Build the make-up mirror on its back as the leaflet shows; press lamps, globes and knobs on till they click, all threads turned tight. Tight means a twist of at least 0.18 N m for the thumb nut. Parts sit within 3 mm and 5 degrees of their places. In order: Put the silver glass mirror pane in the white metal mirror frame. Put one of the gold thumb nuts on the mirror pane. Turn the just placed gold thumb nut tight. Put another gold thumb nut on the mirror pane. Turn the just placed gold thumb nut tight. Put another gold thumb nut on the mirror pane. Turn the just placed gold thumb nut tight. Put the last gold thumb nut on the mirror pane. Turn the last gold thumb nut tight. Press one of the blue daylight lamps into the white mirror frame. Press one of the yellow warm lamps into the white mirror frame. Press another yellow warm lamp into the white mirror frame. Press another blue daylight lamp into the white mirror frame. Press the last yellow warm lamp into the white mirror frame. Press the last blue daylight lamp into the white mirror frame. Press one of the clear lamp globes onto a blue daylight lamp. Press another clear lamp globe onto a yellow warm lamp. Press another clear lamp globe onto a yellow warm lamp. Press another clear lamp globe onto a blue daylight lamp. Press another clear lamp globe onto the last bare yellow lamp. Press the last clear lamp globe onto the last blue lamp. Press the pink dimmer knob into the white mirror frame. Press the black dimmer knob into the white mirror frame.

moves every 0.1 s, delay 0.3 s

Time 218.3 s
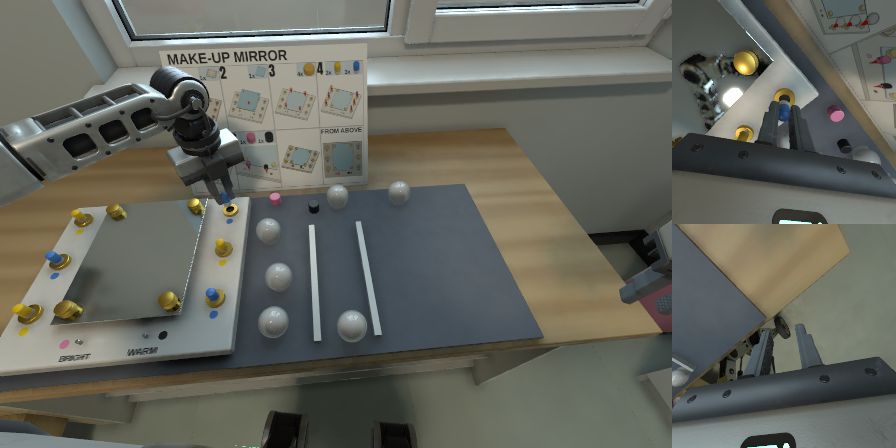C552 R602592288500600500593500463030e631530222 L444609350500600499578500563014e402551292 E505552

L501515501
L500516500
L500512500501500500500
L500511500
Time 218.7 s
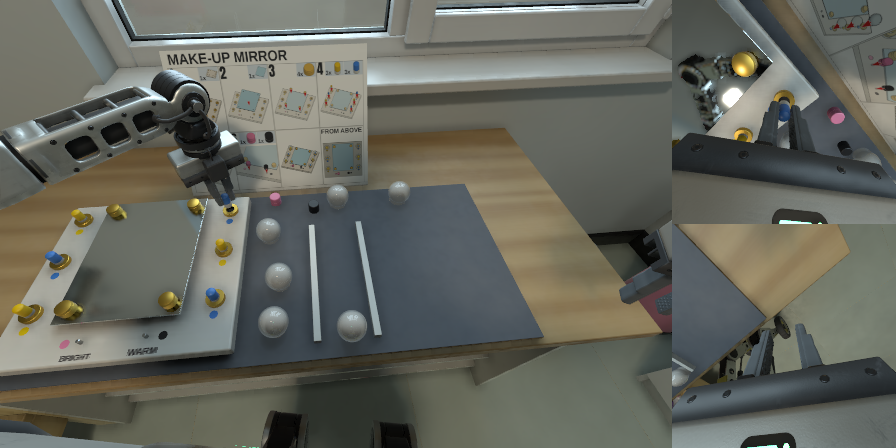C552 R602592288500600500593500463030e631530222 L444613351500600499578501563014e402552292 E505552

L500512500
L500513500
L500512500
hold
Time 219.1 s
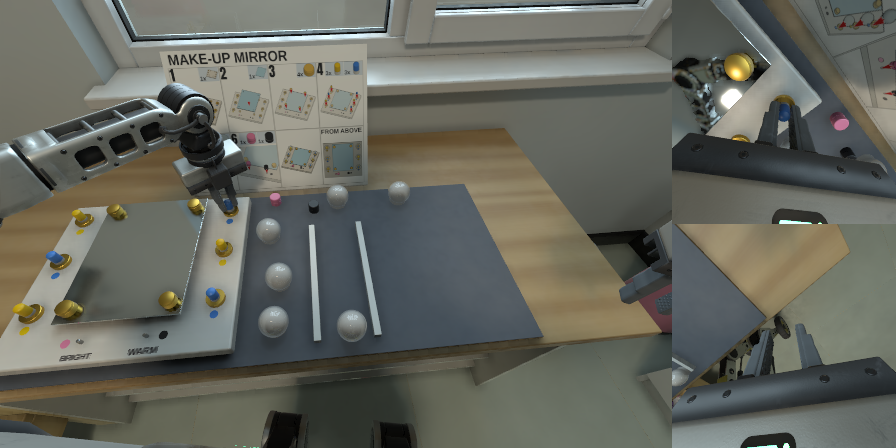C552 R602592288500600500593500463030e631530223 L444615351500600500578500563014e402553293 E505552

hold
L500506500
L500501500
L500498500
L500496500
hold
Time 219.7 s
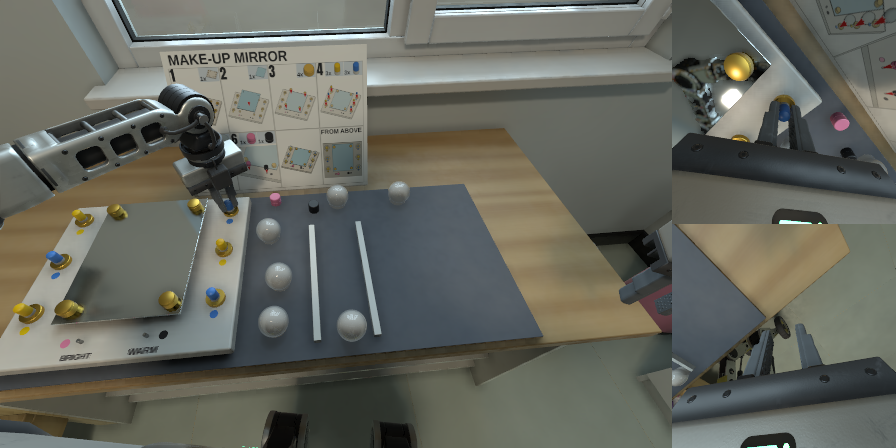C552 R602592288500600500593500463030e631530223 L444615351500600500578500563014e402553292 E505552

hold
L500496500500500500516
hold
hold
hold
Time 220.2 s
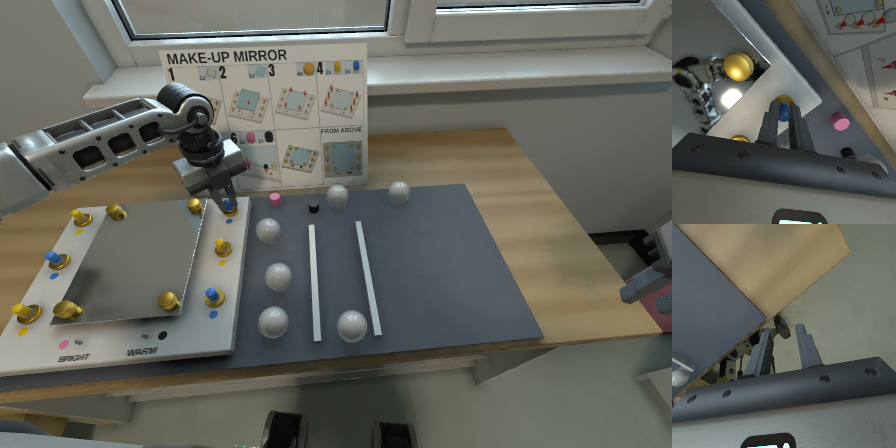C552 R602592288500600500593500463030e631530222 L444615350500600500578500563014e402553292 E505552

L501495500
L502485500
L511479502500499500538
L526480505500497500500
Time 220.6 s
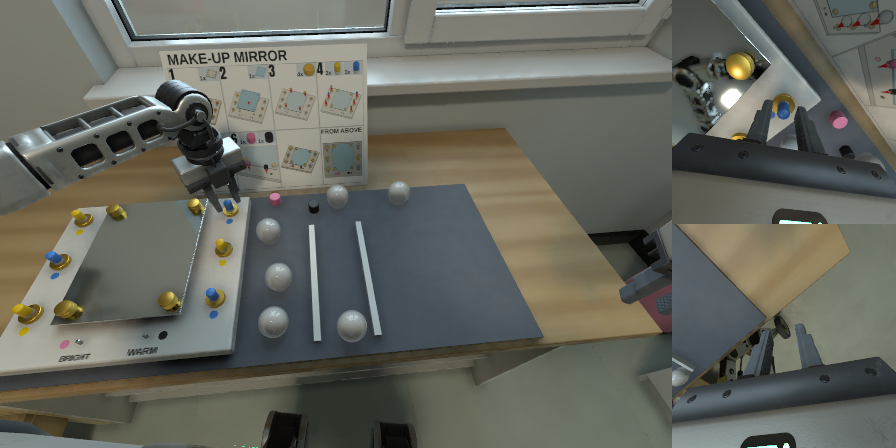C552 R602592288500600500593500463030e631530222 L444614351500600500578500563030e402552292 E505552

L539485508499496500500
L546490509500496501500
L549495509500496500500
L550498510500496500500
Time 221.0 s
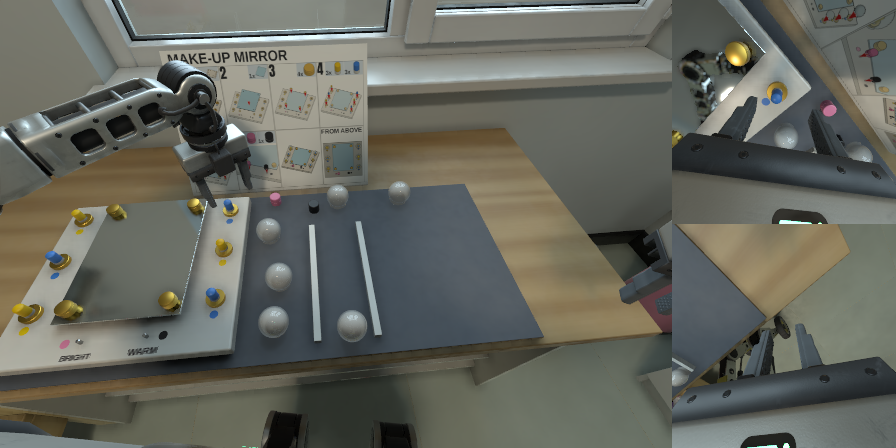C552 R602592288500600500593500463030e631530222 L452606352500600500576500565068e408550297 E505552

L550500510500496500500
L550500510500496500500
L549502510501496500500
L549504510501496500500
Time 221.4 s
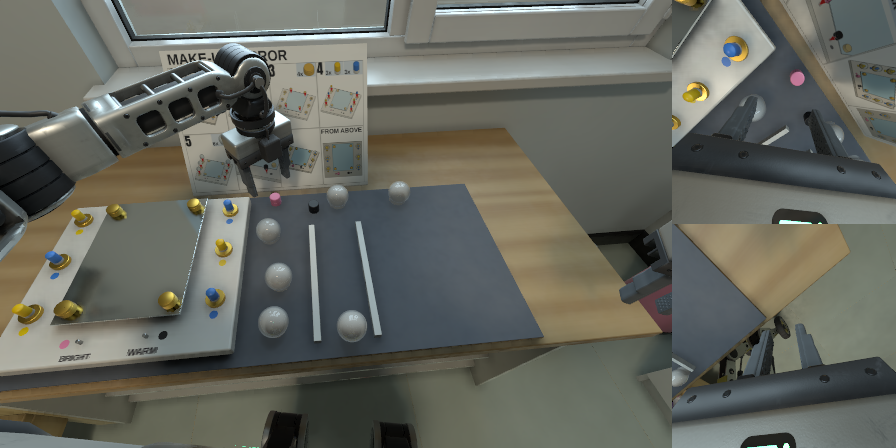C552 R602592288500600500593500463030e631530222 L470604356500600499572501569068e421550304 E505552

L544507508500496500500
L536509507500497500500
L523508505
L510505502
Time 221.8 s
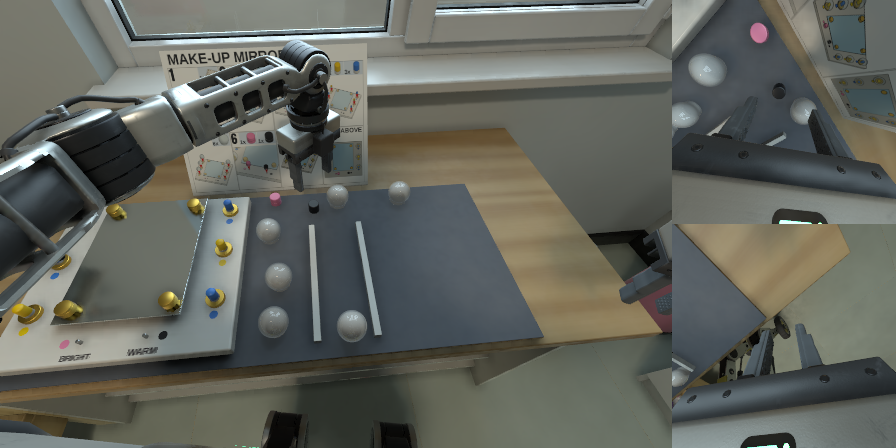C552 R602592288500600500593500463030e631530222 L491605360499600500568501573068e442549308 E505552

L502501501501500499500
L499500500
hold
hold
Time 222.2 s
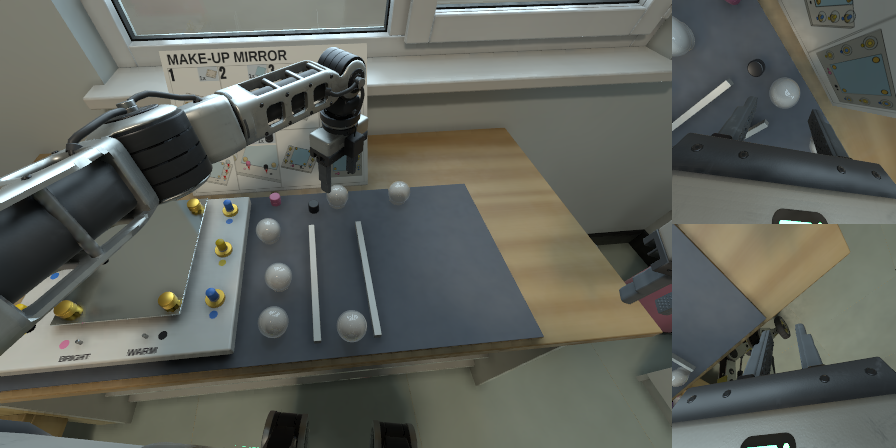C552 R602592288500600500593500463030e631530222 L502608362499600499566501575068e455548308 E505552

L498512501
L497523502
L498526502
L500523501
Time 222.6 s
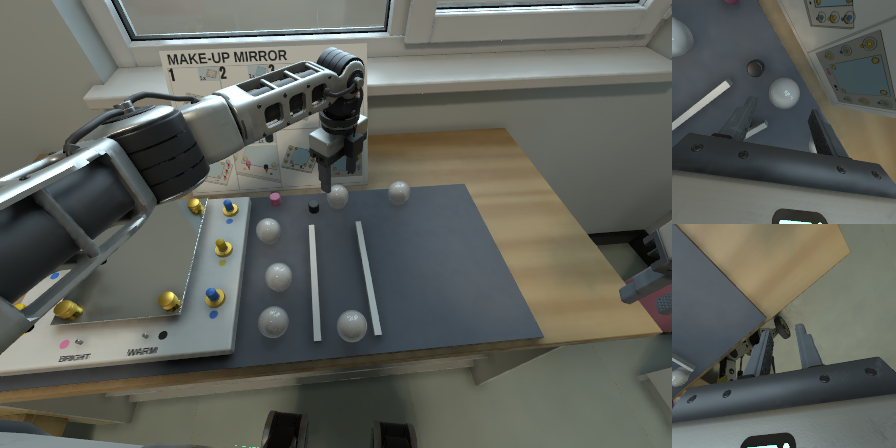C552 R602592288500600500593500463030e631530222 L502608362500600500566500575068e455549308 E505552

L500518500
L500512500
L500508500
L500507500
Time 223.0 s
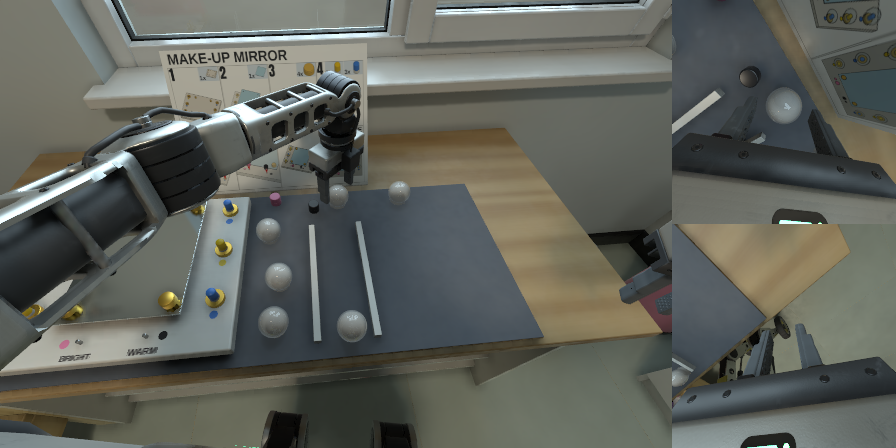C552 R602592288500600500593500463030e631530222 L501617363500600500566500575068e457552307 E505552

L500504500
hold
L500500500
hold
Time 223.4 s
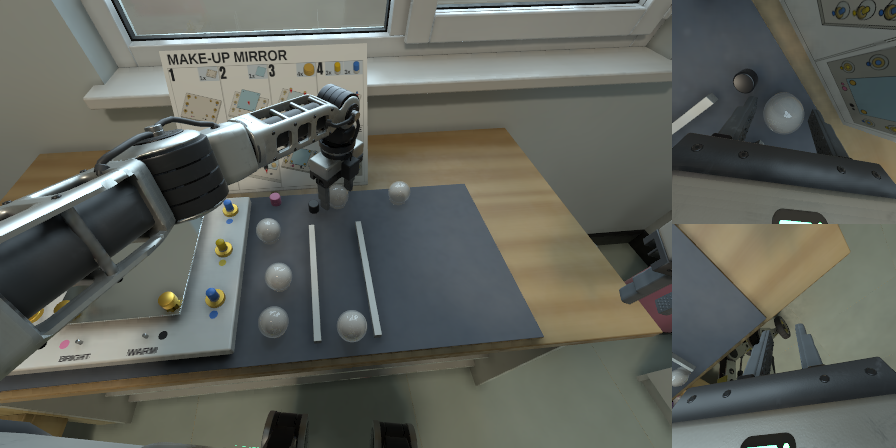C552 R602592288500600500593500463030e631530222 L501622363500600500566500575068e459553306 E505552

L500500500500499500460
L500500500500499500460
L500500500500500500460
L500500500500500500490
L500500500500500500490
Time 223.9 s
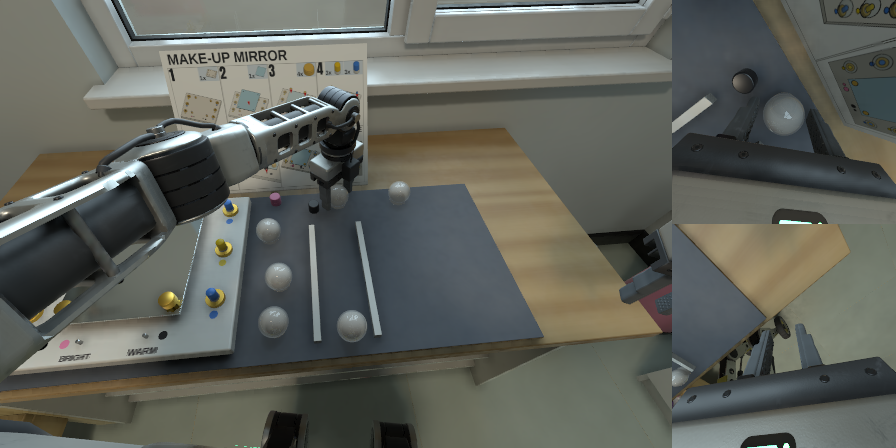C552 R602592288500600500593500463030e631530222 L501622363500600500565500576046e459553306 E505552

L500500500500500500490
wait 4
L500486500
L497471500
L486463498500501500500e471493506
L474463494500502500500
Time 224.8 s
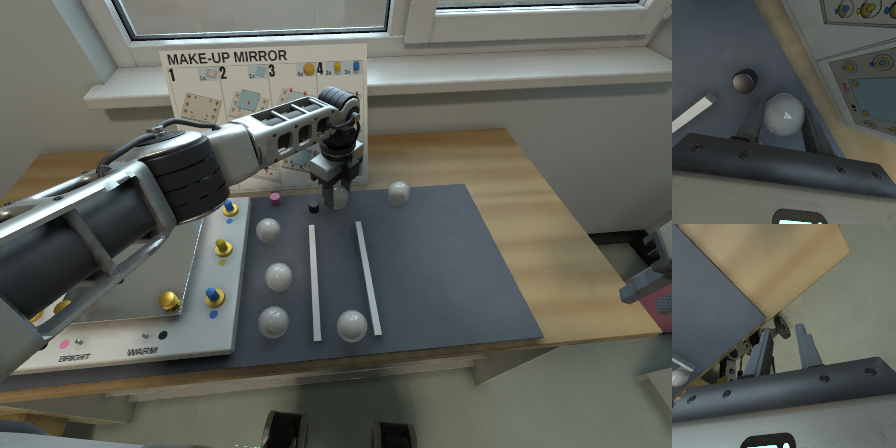C552 R602592288500600500593500463030e631530222 L501622363500600500565500576045e459553306 E505552

L462470492500502500500
L454479490499502500500
L450488489499502500500
L448494488499502500500
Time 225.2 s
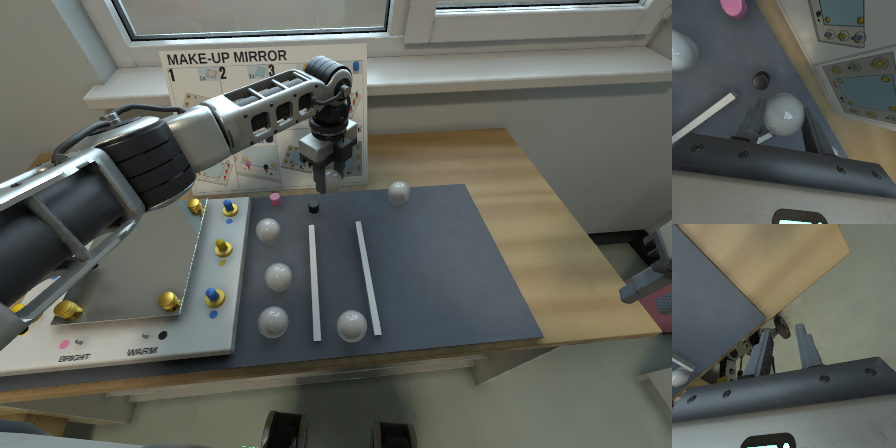C552 R602592288500600500593500463030e631530222 L494606361500600501567499574045e441550308 E505552

L447498488499502500500
L448501489499502500500
L449503489499502501500
L450505489500502501500
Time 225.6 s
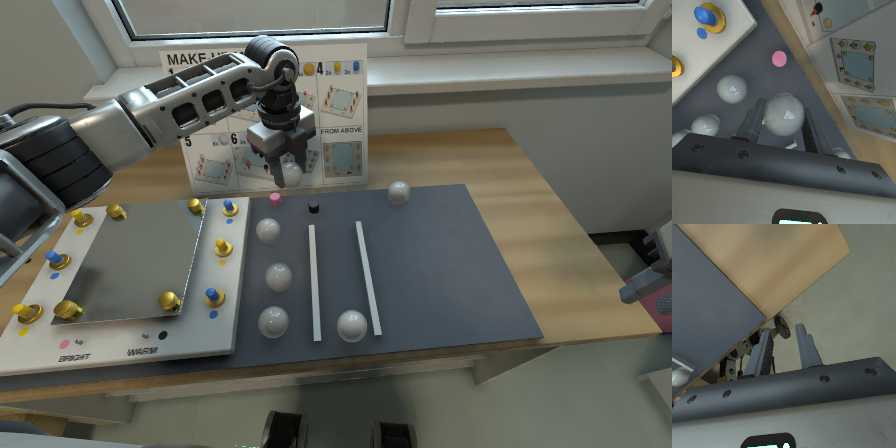C552 R602592288500600500593500463030e631530222 L475602357500600501569499573045e425550305 E505552

L458508491500502500500
L468510493
L483507496
hold
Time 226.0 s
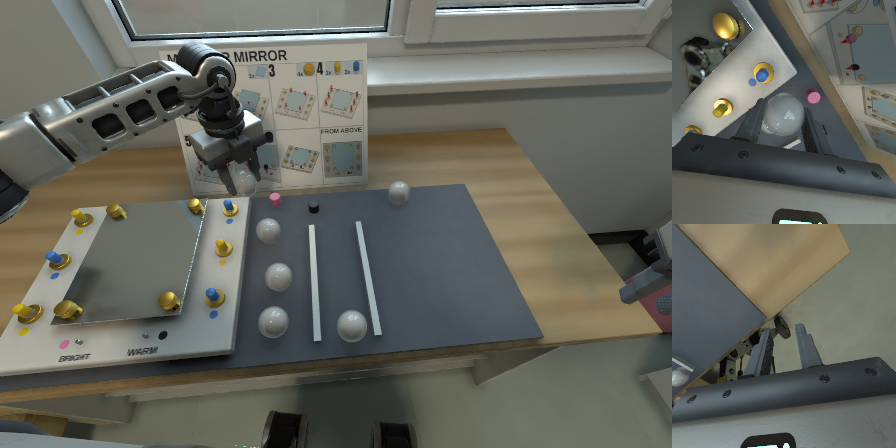C552 R602592288500600500593500463030e631530222 L453603352499600500571500570045e407550297 E505552

hold
L500510501
L500519502
L500520501
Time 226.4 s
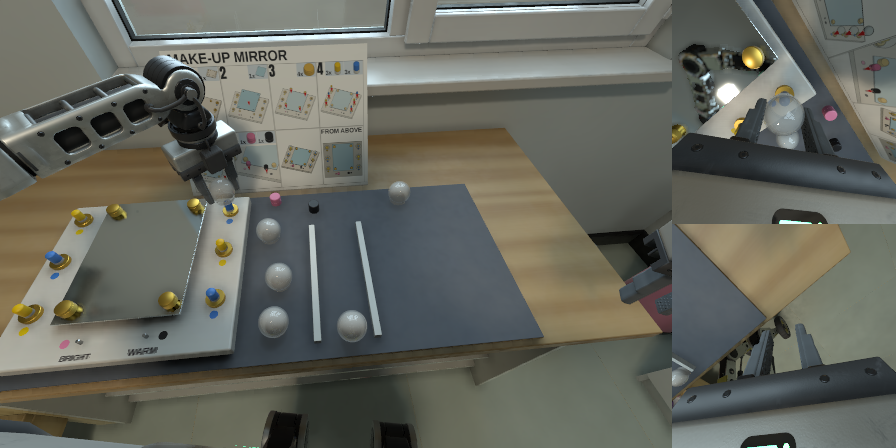C552 R602592288500600500593500463030e631530222 L444606350500600500572500570045e401550292 E505552

L500514500
L500510500
L500507500
L500504500
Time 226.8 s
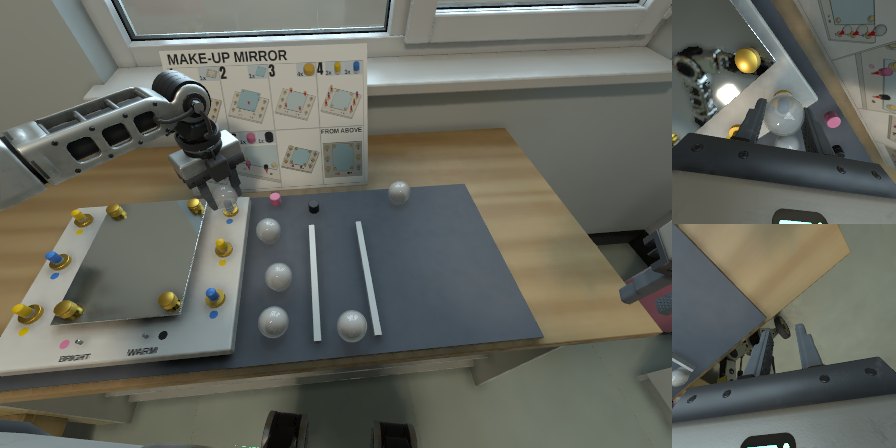C552 R602592288500600500593500463030e631530222 L444612351500600500572500570045e402552292 E505552

hold
hold
L500503499
L499502498
L500502498
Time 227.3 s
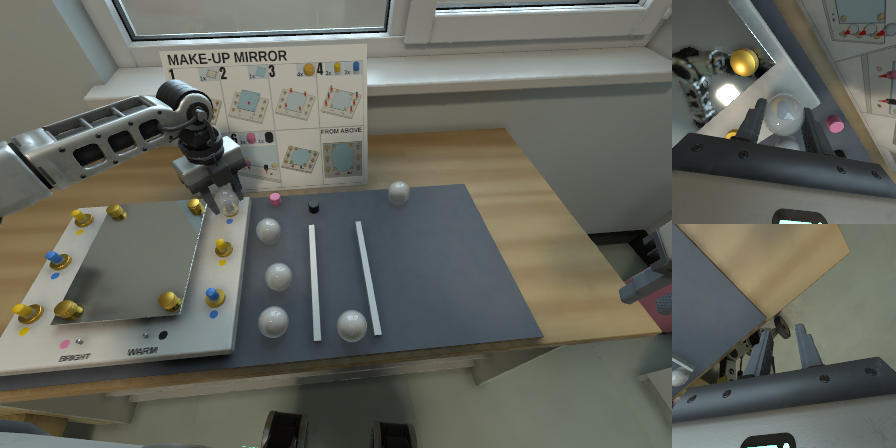C552 R602592288500600500593500463030e631530223 L444614351500600500572500570045e402553292 E505552

L501502498
L502500500
L502499501
L501499502
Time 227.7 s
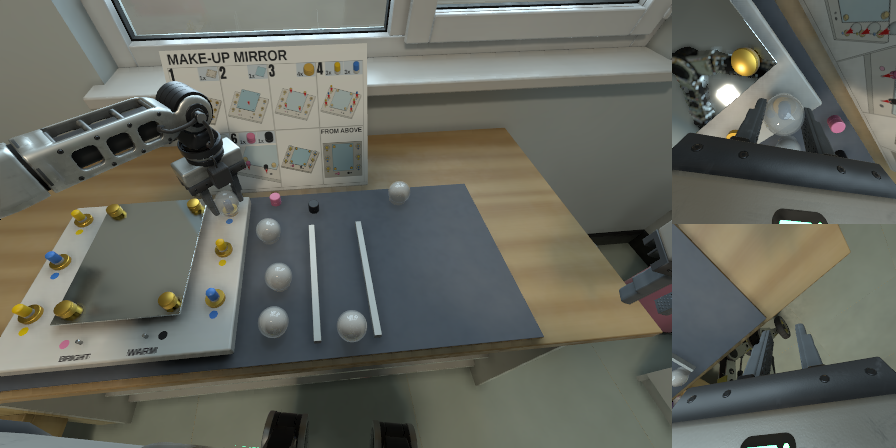C552 R602592288500600500593500463030e631530222 L444614350500600500572500570045e402553292 E505552

L501499503
L500500502
L499500502
L498500501
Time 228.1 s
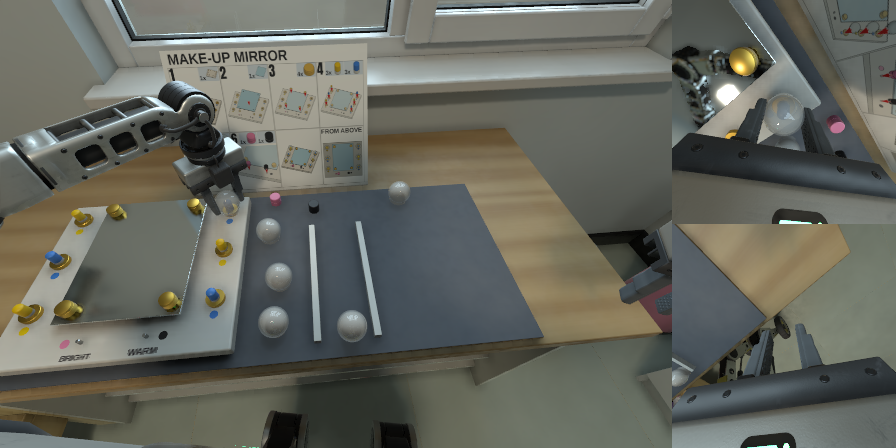C552 R602592288500600500593500463030e631530222 L444614351499600500572501570045e403553292 E505552

L497500500
hold
L499500498
L500500498
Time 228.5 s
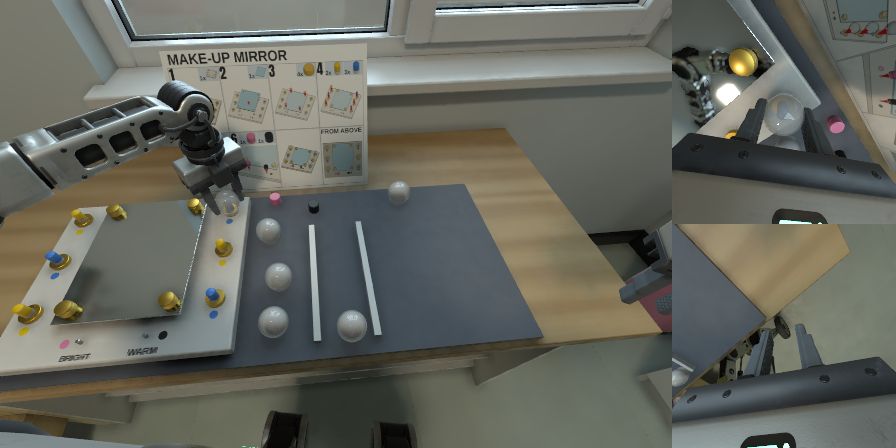C552 R602592288500600500593500463030e631530222 L444614351500600500572500570045e403553292 E505552

L501500498
L501500500
L501500501
L501501502
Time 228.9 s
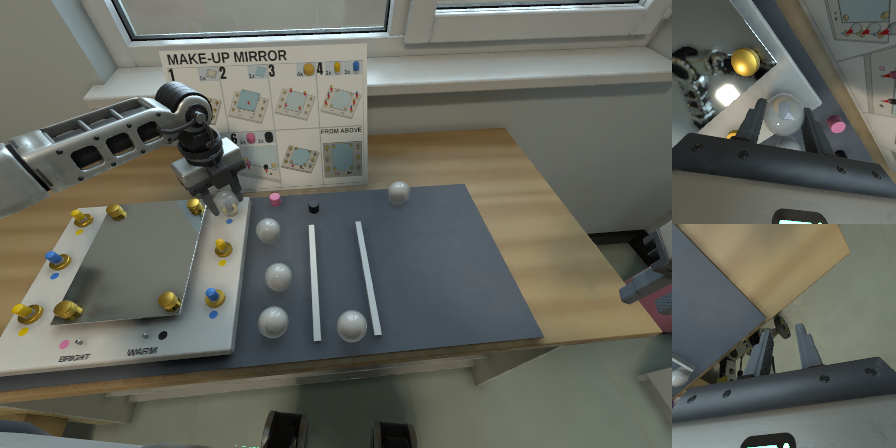C552 R602592288500600500593500463030e631530222 L444614350500600500572500570045e402553292 E505552

L500501501
hold
hold
hold
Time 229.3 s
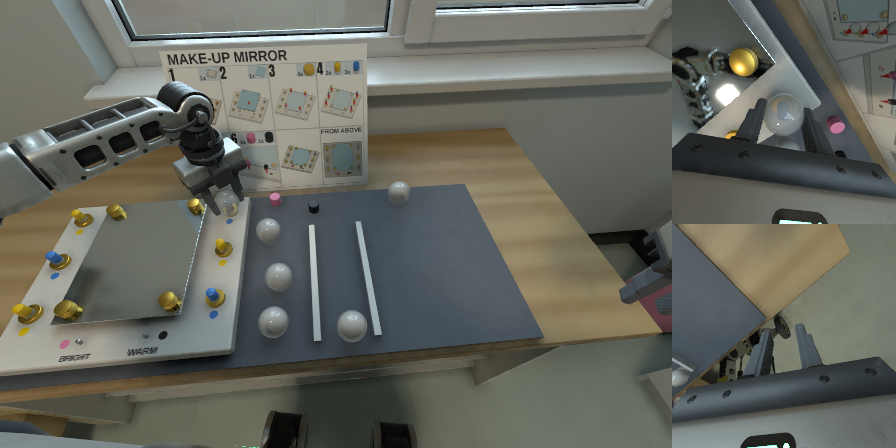C552 R602592288500600500593500463030e631530222 L444615351500600500572500570045e402553292 E505552

L500505500
L500509500
L500510500
L500512500
L500512500
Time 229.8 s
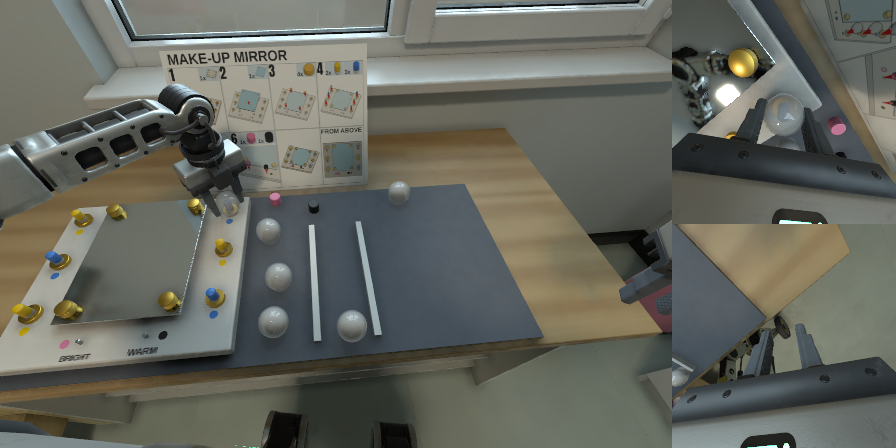C552 R602592288500600500593500463030e631530223 L444616351500600500572500570045e402553292 E505552

hold
hold
L500506500
L500501500
L500498500
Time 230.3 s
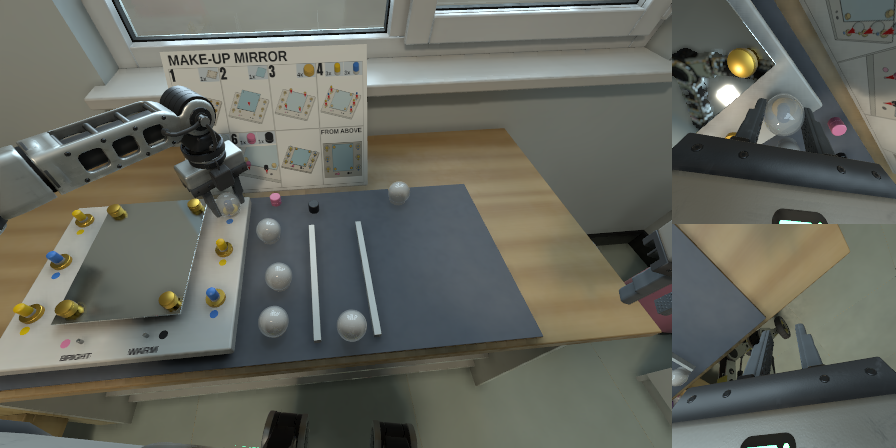C552 R602592288500600500593500463030e631530223 L444616351500600500572500570045e403554293 E505552

L500496501
hold
hold
L500496501500500500517
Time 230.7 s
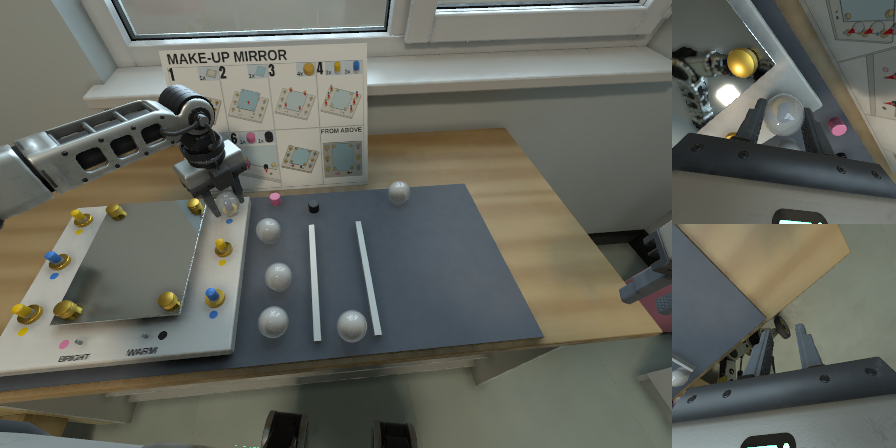C552 R602592288500600500593500463030e631530222 L444616350500600500572500570045e402554292 E505552

hold
hold
hold
L500494499
L500480499
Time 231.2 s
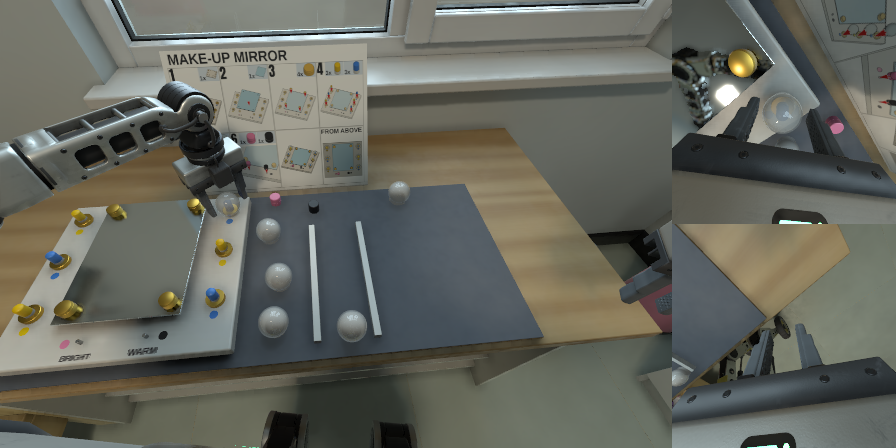C552 R602592288500600500593500463030e631530223 L444615351500600500572500570062e402553292 E505552

L505472502
L513473506
L525479512500499500506
L538486518
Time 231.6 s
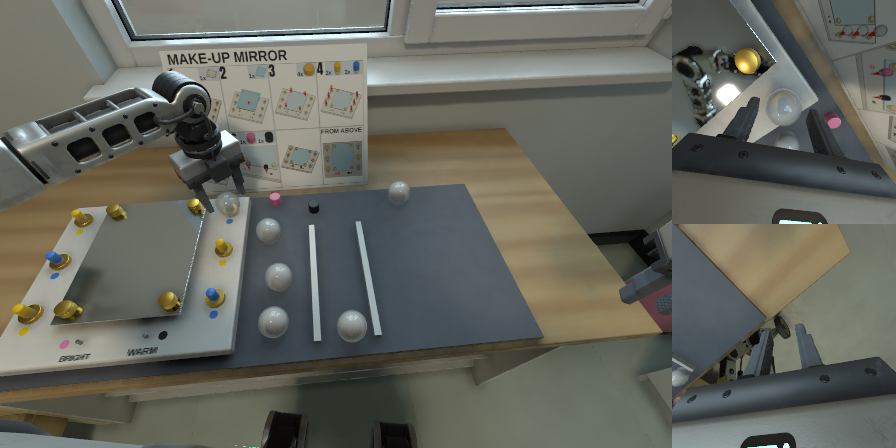C552 R602592288500600500593500463030e631530222 L445608351500600500572500570062e402551293 E505552

L546493521500499500500
L549498523500499500500
L549502523500498500500
L548507522
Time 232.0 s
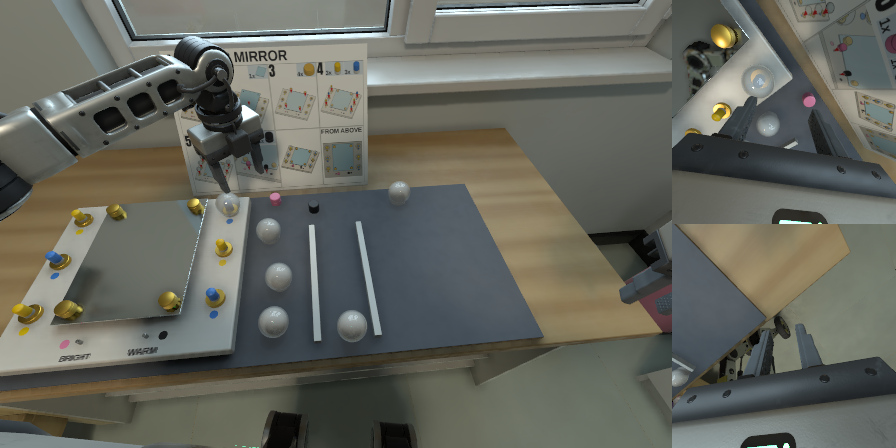C552 R602592288500600500593500463030e631530222 L459601358500600500571500571068e415548302 E505552

L542512520500499500500
L532517516
L520516509501499500500
L508509504
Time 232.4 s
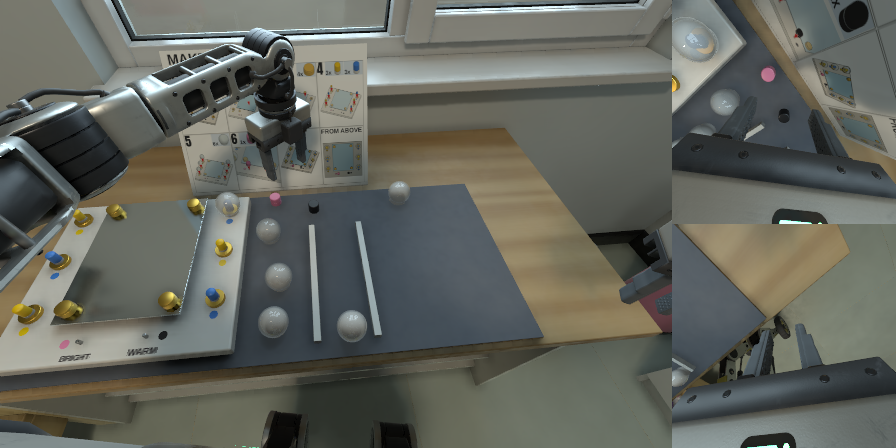C552 R602592288500600500593500463030e631530222 L477603366500600499569501572068e432547308 E505552

hold
hold
hold
B500500496
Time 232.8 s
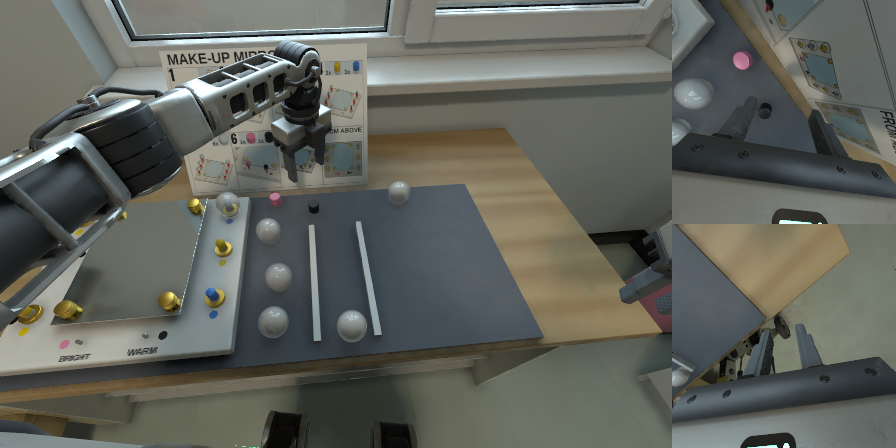C552 R602592288500600500593500463030e631530222 L484608370499600499568501573068e447547309 E505552

B500500484
B500500467
R501500499 L502500500 B500500451
B500500440
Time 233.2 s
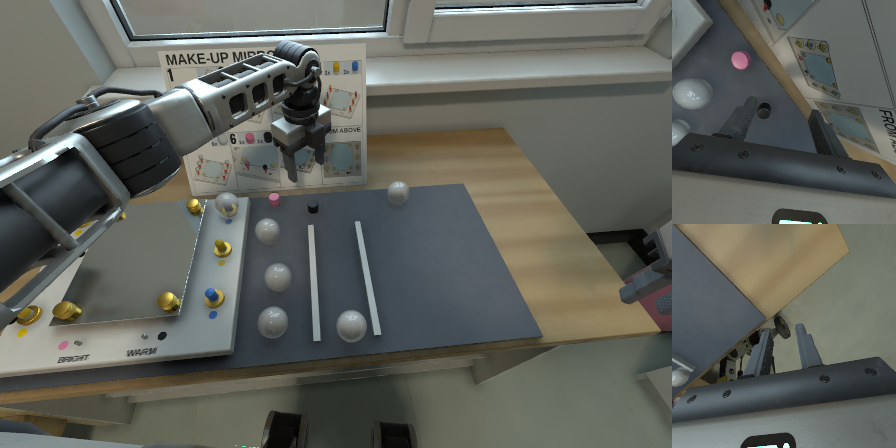C552 R602592288500600500593500463030e631530222 L484608370500600500569500573068e447547309 E505552

L501499500 B500500434
B500500434
B500500439
L500500500 B500500449
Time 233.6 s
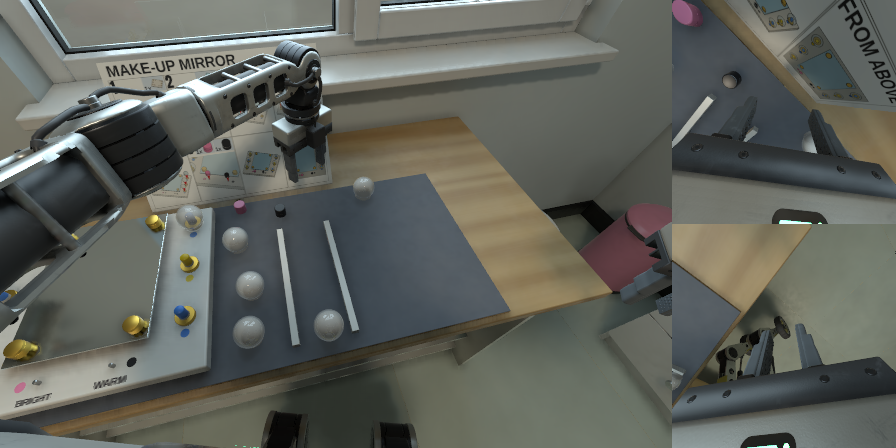C552 R602592288500600500593500463030e631530222 L485608370500600500569501573068e447547309 E505552

B500500463
L499500500 B500500481
hold
R499500501 L498501500
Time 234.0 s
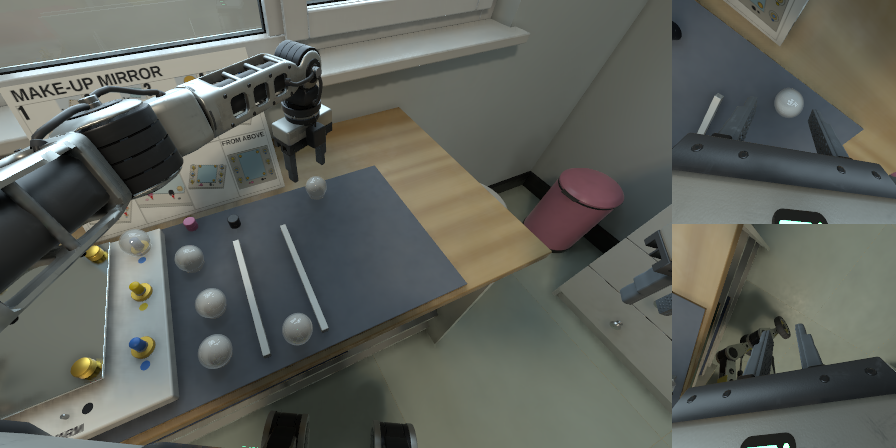C552 R602592288500600500593500463030e631530224 L485608370499600500569501573068e446547308 E505552

hold
L500500500
hold
hold
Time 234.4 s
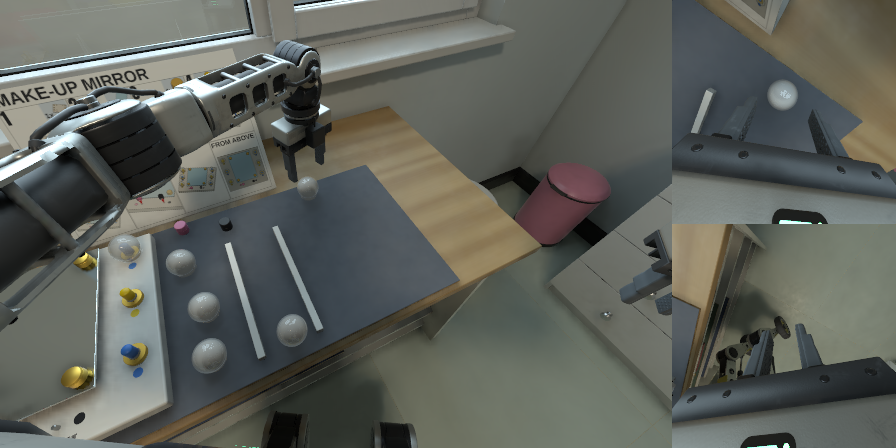C552 R602592288500600500593500463030e631530222 L484608370499600500569501573068e447547309 E505552

L499516499
L498530499
L498531499
L499522500
L500516500
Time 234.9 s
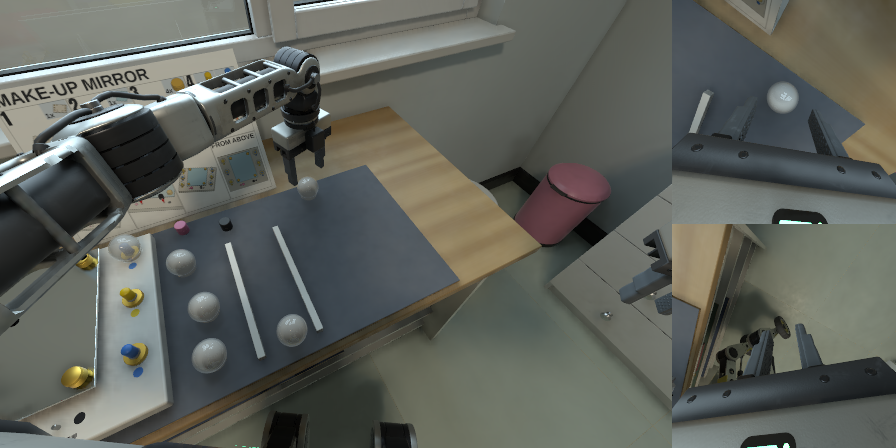C552 R602592288500600500593500463030e631530223 L484612370499600500569501573068e447548309 E505552

L501511500
L500506500
hold
hold
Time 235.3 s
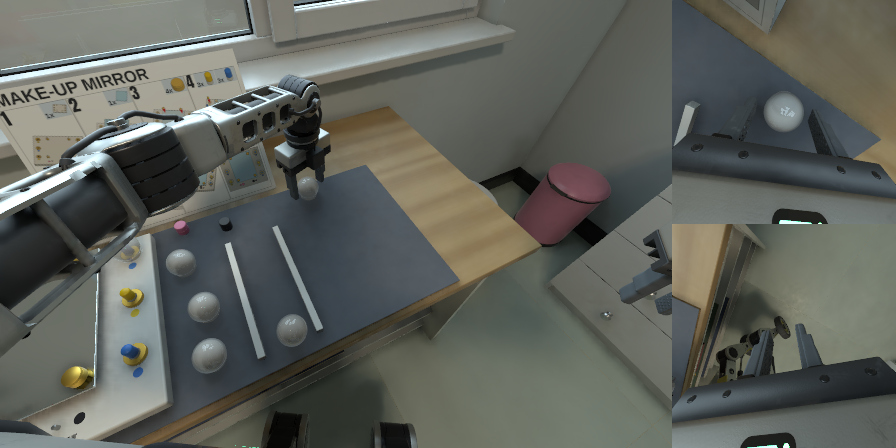C552 R602592288500600500593500463030e631530222 L484621370500600500569501573068e450552307 E505552

hold
L500500500500500500460
L500500500500500500460
L500500500500500500460
L500500500500500500490
